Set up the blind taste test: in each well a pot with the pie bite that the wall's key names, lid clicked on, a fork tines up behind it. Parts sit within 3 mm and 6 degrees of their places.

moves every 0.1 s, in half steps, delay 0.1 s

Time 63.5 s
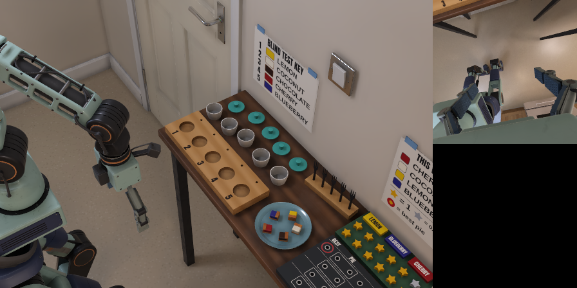C547 R445765447499600501555501417138e368661472

hold
B502498500
B506493500
B512485500
B518478500
B522473500
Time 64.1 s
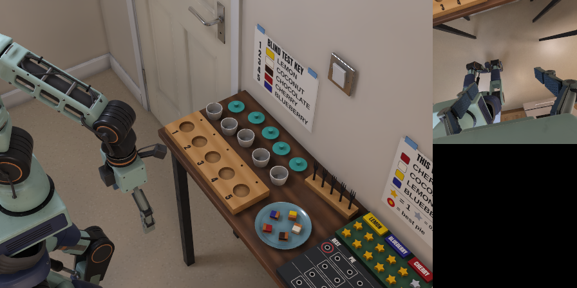C547 R451765445500600501555501417138e375661470

B525470500
B527468500
B527467500
B526469500
B523473500
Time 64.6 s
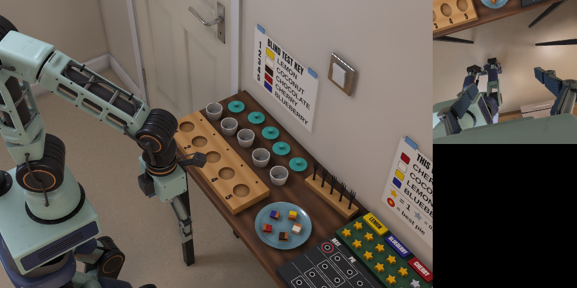C547 R473765438499600501556501417138e396661464

B518478500
B513484500
B507491500
hold
hold
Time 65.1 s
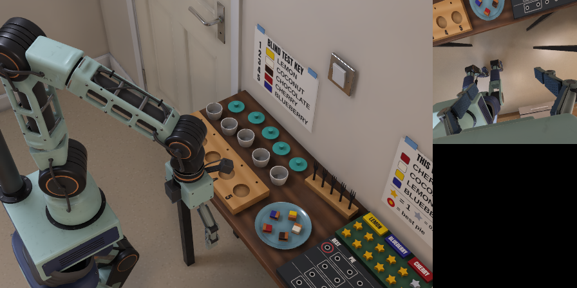C547 R483765436499600501556501417138e406661461

hold
hold
hold
R502500524500500500460
R504500553500500500460
R504500581500500500460
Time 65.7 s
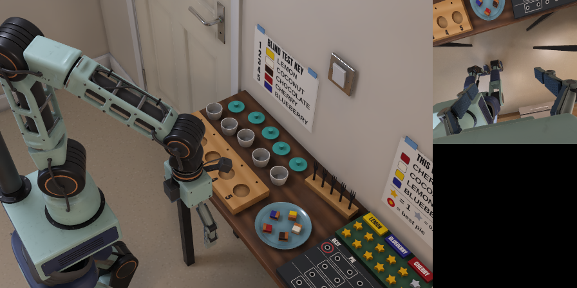C547 R482765439499600501556501417132e404661461

R506500598500500500460
R507502607500500500460
R509504610503500499461
R507506609
R507506607
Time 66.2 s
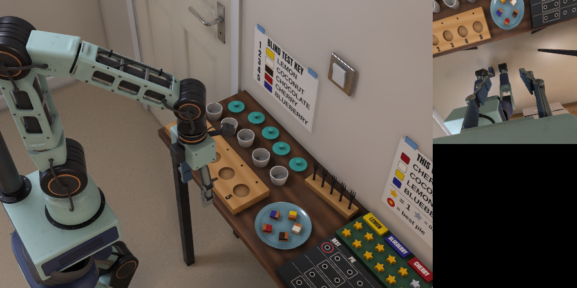C547 R484765466500600500555500417063e404661462

R509508608
R509510610
R507512609
R507514609
R508518605503502499500
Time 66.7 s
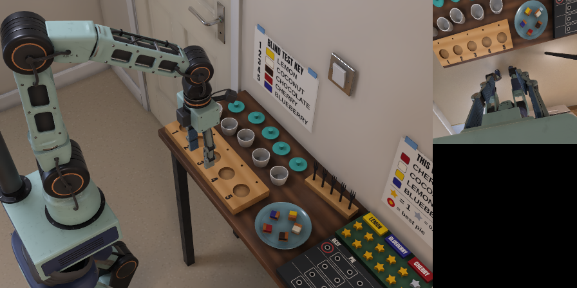C547 R486768496499600500555500417061e414661468

R507520607
R508522605
R508524605
R509528603
R508532601
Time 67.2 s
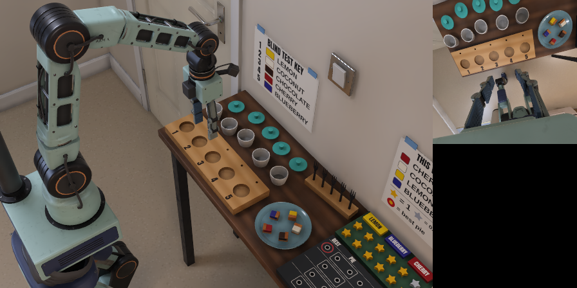C547 R489774525500600500554500416061e428664480

R508536601
R508540601
R506544600
R506548598
R508554595
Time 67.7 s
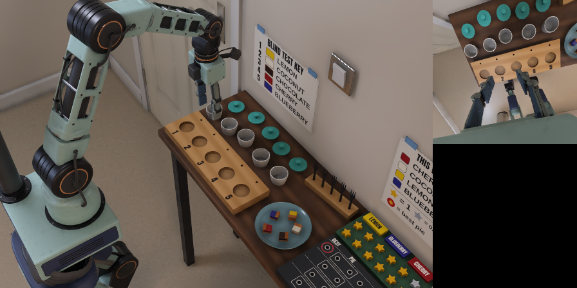C547 R490785552500600499555500416061e441673497

R509558591
R508564588
R507566584503502499500
R506570577
R505566566
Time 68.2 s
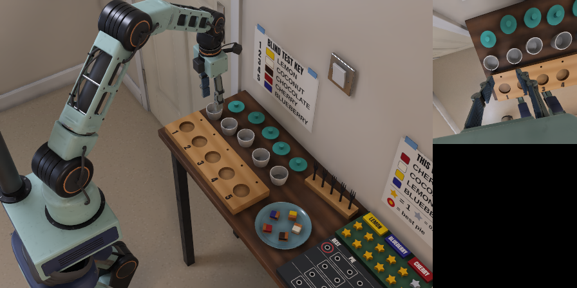C547 R492802577499600499554500416061e450690516

R505554549
R505536532
R503516514
hold
hold
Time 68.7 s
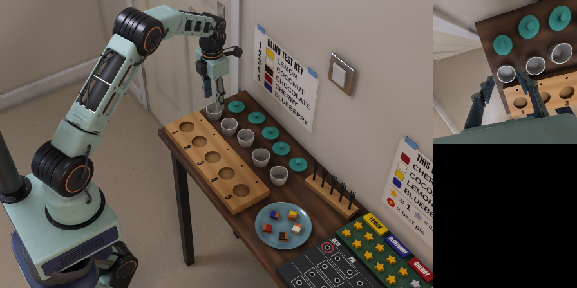C547 R493813587500600500554500416061e452698522

hold
hold
R500502494
R500504489
R501516492
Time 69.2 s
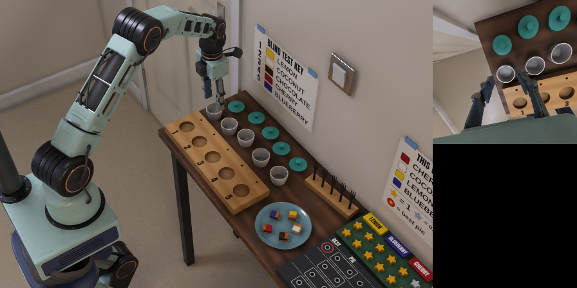C547 R493813585500600500554500416061e452697522

R501528498
R500530500
R500524500
R500516500
R500512500
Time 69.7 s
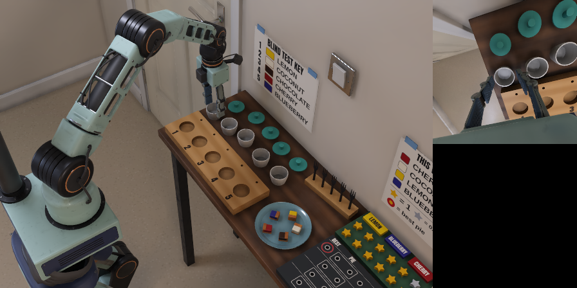C547 R493819585500600500554500416061e454700523

hold
hold
hold
R500500500500500500489
hold
hold
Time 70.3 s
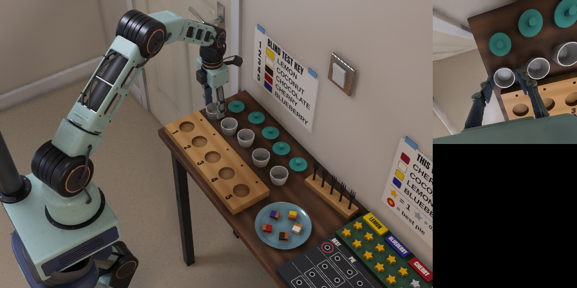C547 R493820585500600500554500416052e454700523

hold
R498488499
R496466499500500500496
R487444489
R474430473
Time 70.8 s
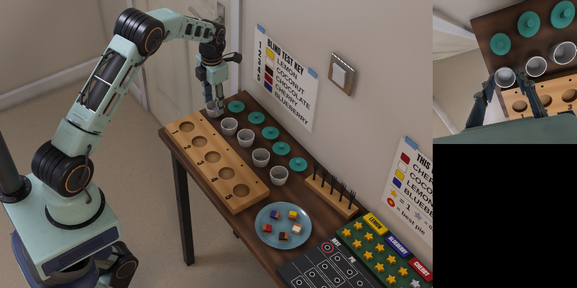C547 R492813584500600500554500416052e452696521

R454434457
R436458442
R431488438497498501500
R433514439
R448530451
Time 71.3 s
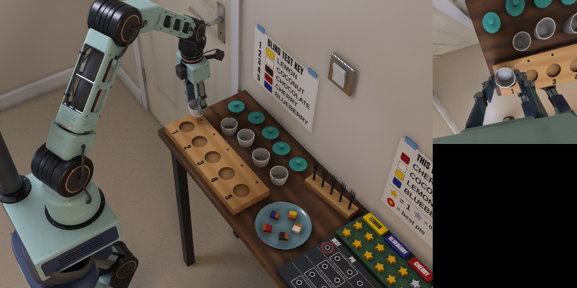C547 R476805569501600500554500416052e441680510

R468534471
R486526486
hold
hold
hold
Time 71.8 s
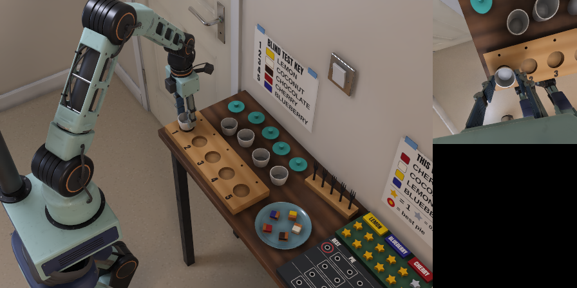C547 R472810565500600500554500416052e440680509

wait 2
R499506502
R497514503
R497518501
R500518500
R500516500
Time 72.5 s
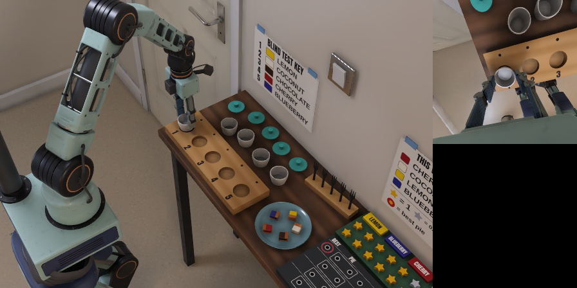C547 R471813566500600500554500416052e441681511

R500510500
hold
hold
R500500500500500500510
R500500500500500500508
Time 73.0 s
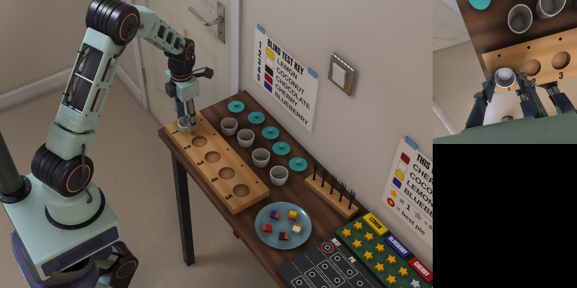C547 R471815565500600500554500416055e441682512

hold
hold
R500496500
R500478500
R506458500500502500500
